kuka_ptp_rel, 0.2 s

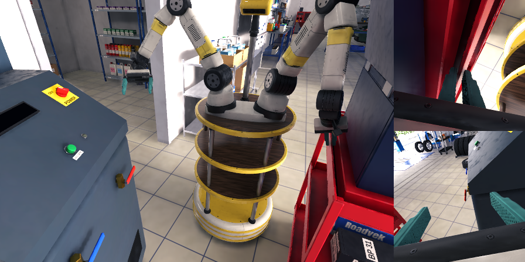R joints 109 20 21 119 59 78 35, 306 -510 1065, 89 32 -34, 33 -94 -2, 110. L joints 14 19 -7 138 130 -48 14, 297 381 910, -37 37 -85, -22 -92 -31, 12. Camera 1187 -23 1405, -85 -19 -50, -22 97 1

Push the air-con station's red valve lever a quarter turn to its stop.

L: PTP_REL {A1 -0.08, A2 0.07, A3 0.11, A4 -0.08, A5 0.40, A6 -0.19, A7 0.09}
L: GRIP(0.1)
